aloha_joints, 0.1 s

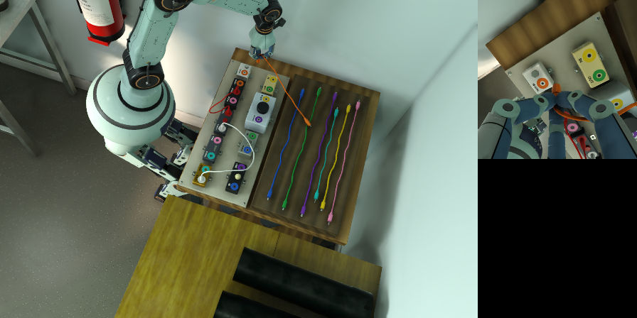R joints -37 1 115 -5 53 100, 304 237 945, 0 5 -100, 48 -87 -5, 1, tips 0 -10 146, 8 3 147, -6 2 146. Torso joints 158. Base. Camera 456 -778 2196, -7 43 -90, 95 31 8
[-0.643, 0.023, 2.006, -0.090, 0.930, 1.753, 0.01, 0.000, -0.010, 0.146, 0.008, 0.003, 0.147, -0.006, 0.002, 0.146, 0.158, 0.000, 0.000, 0.000]

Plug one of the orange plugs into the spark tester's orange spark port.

[-0.744, 0.004, 2.114, -0.140, 0.876, 1.874, 0.00, 0.000, -0.003, 0.142, -0.004, -0.003, 0.140, 0.005, -0.003, 0.140, 0.158, 0.000, 0.000, 0.000]
